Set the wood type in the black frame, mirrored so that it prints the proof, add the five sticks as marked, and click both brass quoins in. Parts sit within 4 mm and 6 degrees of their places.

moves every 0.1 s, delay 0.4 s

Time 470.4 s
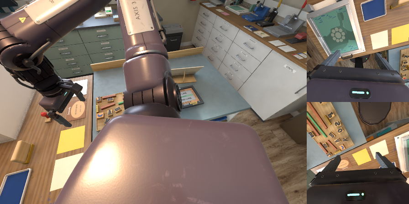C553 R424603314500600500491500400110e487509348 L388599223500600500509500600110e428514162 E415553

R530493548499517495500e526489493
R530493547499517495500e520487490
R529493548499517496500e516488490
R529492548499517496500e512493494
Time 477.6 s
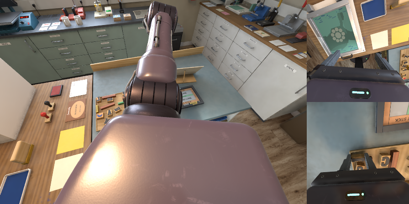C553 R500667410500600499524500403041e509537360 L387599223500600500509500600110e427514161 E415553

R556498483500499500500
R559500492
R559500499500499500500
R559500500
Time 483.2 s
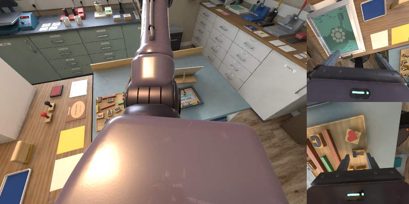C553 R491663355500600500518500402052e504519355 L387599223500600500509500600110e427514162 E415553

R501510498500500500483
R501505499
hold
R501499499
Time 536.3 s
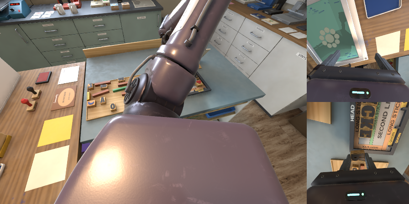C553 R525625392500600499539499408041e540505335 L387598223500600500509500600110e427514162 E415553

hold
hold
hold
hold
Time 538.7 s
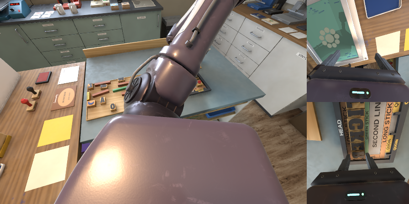C553 R531631391500600500532500405047e542508335 L387598223500600500509500600110e427514162 E415553

R464499502500454501500
R465499492500455501500
R468500477501459500500
R472502467501466500500
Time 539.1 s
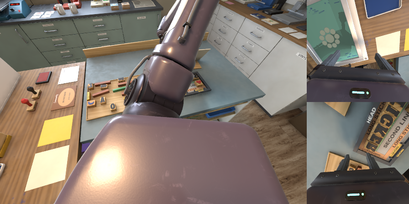C553 R519626397500600500577499436052e532505340 L387599223500600500509500600110e427514162 E415553

R483505475500479501500
R495508489500492501500
R500506498
hold
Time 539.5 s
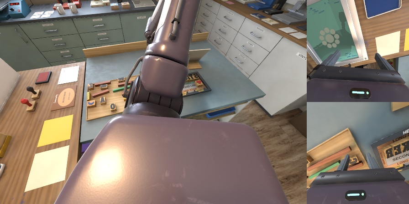C553 R504627394500600500600500498052e522502341 L387599223500600500509500600110e427514161 E415553

hold
R500498498500500500500
R501499499
R501502500
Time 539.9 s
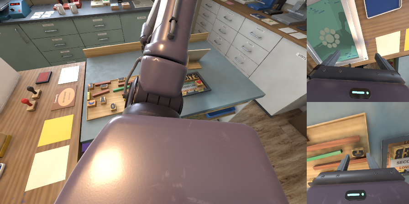C553 R499629388500600500598500518052e520501341 L387599223500600500509500600110e427514162 E415553

R501505501
R501509502
R501512501
R501512500
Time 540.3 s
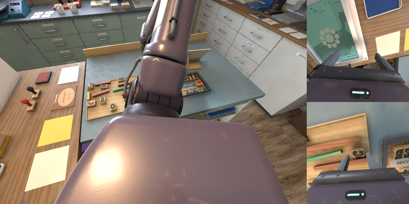C553 R499629388500600500598500517052e520501341 L387599223500600500509500600110e427514162 E415553

R502510499500500500483
R502505498
R501501498
hold
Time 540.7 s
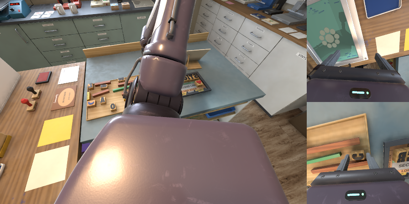C553 R499633389500600500598500517052e520504343 L387599223500600500509500600110e427514162 E415553

hold
hold
R501498499
R501493499500500500494
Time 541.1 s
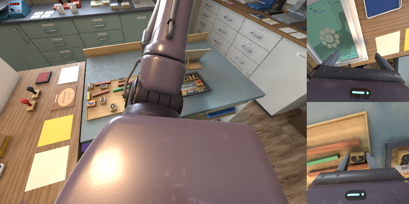C553 R499636388500600500598500517047e519505345 L387599223500600500509500600110e427514162 E415553

R501485499
R503475500500499500500
R510469501500494500500
R530476505500480500500
R550488510500466500500
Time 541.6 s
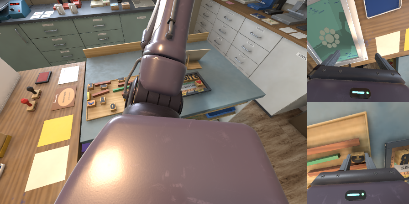C553 R499635388500600500598500517041e520505344 L387599223500600500509500600110e427514162 E415553

R560497508500458501500
R563499502500455501500
R562499492501456500500
R561499484501456500500
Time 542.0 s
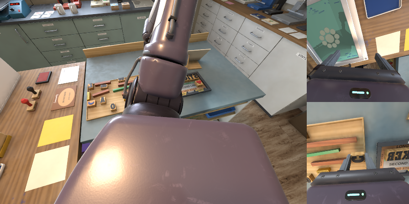C553 R505625390500600500595500531041e520498338 L387599223500600500509500600110e427514162 E415553

R561499483501456500500
R561500487500456500500
R558503492500458500500e509517513
R551507496500463500500e513520513
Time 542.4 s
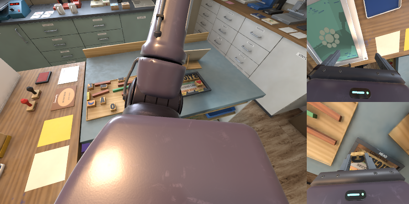C553 R531624391500600500556501583041e518497337 L387598223500600500509500600110e427514161 E415553

R532510497500477499500
R512510498500491499500
R502505499
hold
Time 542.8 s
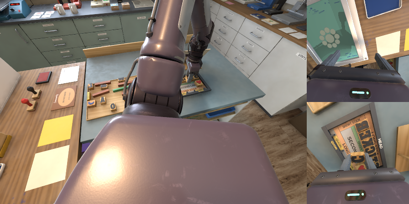C553 R558625386499600500494500600041e520501342 L387599223500600500509500600110e427514162 E415553

hold
hold
R501500499
hold
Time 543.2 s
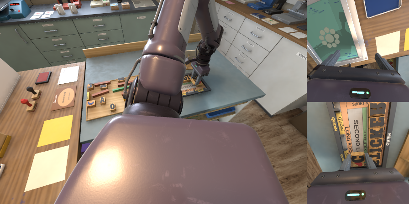C553 R565629385500600500472500596041e523506344 L387599223500600500509500600110e427514162 E415553

R500500498
hold
hold
hold
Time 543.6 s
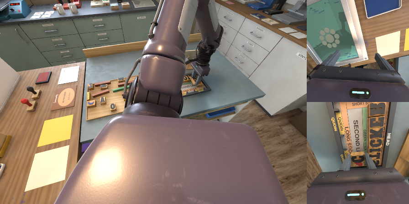C553 R566628385500600500473500596041e523506345 L387598223500600500509500600110e427514162 E415553

R501503499500500501500
R500508498
R500514498
R501516499
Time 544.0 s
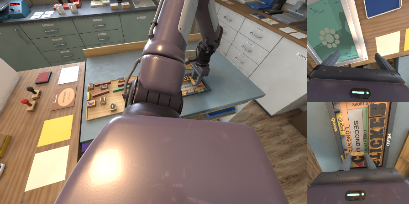C553 R565629385500600500473500596041e523506345 L387599223500600500509500600110e427514162 E415553

R502512500
R503505500500500500510
R503501499500500500506
hold
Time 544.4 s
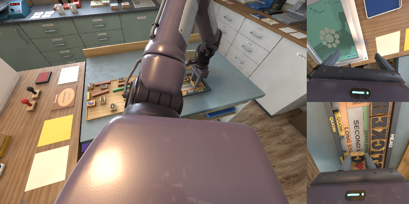C553 R565633384500600500473500596041e524509346 L387599223500600500509500600110e427514162 E415553

hold
R500499499
R500493499
R499486500
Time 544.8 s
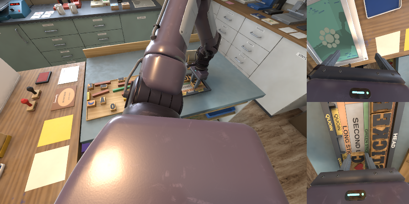C553 R566636385500600500473500596045e525511347 L387599223500600500509500600110e427514162 E415553

R494477502
R484473505501499500505
R466481510
R450493516
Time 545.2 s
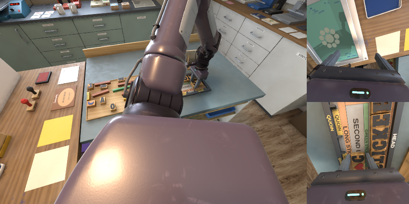C553 R566634385499600499473501596047e524511347 L387598223500600500509500600110e427514162 E415553

R443499517500499500500e480493498
R442500516e482493498
R442499513500499500500e482495499
R442499511
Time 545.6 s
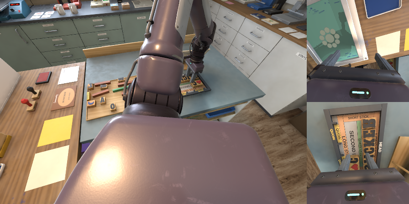C553 R554626389500600500472500596049e518503344 L387599223500600500509500600110e427514162 E415553

R441499509500499501500
R440499508500499501500
R440499506500499500500
R440499503500499500500
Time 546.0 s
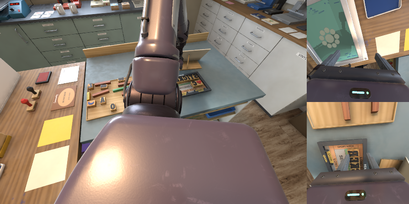C553 R529626395500600500471500596052e510500343 L387599223500600500509500600110e427514162 E415553

R440498500
R440498498500498501500
R441499495
R441499493500499500500
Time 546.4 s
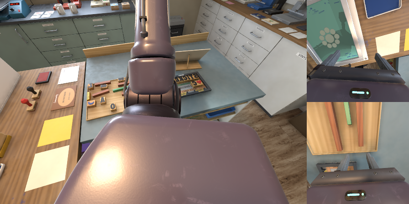C553 R502626399500600500469500595052e502499343 L387598223500600500509500600110e427514162 E415553

R441498490501499500500
R441499487
R441499485500499501500
R442499483
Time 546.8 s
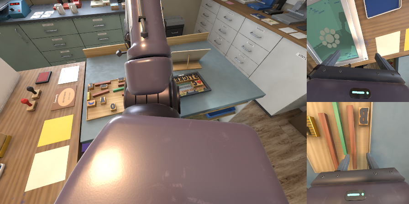C553 R475626398500600499467501595052e495501343 L387598223500600500509500600110e427514162 E415553

R443498482500499500500
R442498481500498500500e474514500
R442498481e473516499
R443499482500499501500e470519498
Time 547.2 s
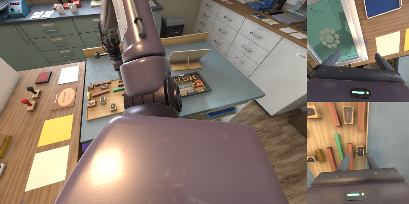C553 R448626393500600500466500594052e486503343 L387598223500600500509500600110e428513162 E415553

R445501483e468521496
R452504484e468521493
R470507489e477517495
R489508495e488512499
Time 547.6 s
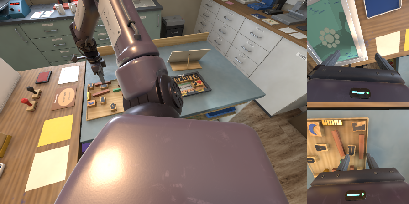C553 R423625385500600500465501593052e475508343 L387598223500600500509500600110e428513162 E415553

R500504499501499501500e495507501
hold
hold
R501499499500500500500
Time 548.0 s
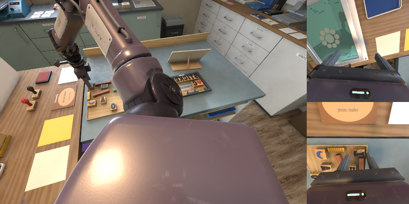C553 R406628380500600499464501593052e463516340 L388599223500600500509500600110e428513162 E415553

hold
hold
R501501500
R502505500
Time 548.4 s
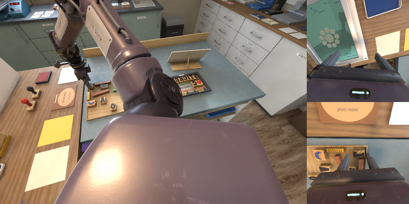C553 R405629380500600500463500593052e462516341 L388598223500600500509500600110e428513161 E415553

R501509500
R501512499
R501512499
R501509499500500500483
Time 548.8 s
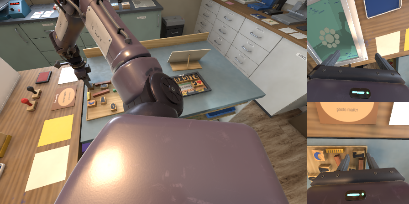C553 R405630381500600500463500593052e462517341 L388598223500600500509500600110e428513162 E415553

R501504499
hold
hold
hold
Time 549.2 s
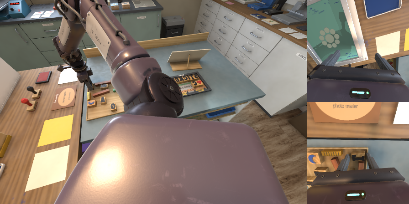C553 R405635381500600500463500593052e461520341 L388598223500600500509500600110e428513161 E415553

hold
R501498499500500500494
R501493499
R502486499
R503475498
R508469499
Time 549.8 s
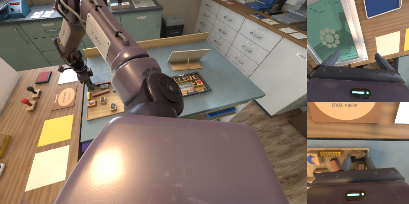C553 R405636381500600500463500593041e460521342 L388598223500600500509500600110e428513161 E415553

R527475500500501500500e524483506
R547486500e537484513
R557495500500501500500
R560498501
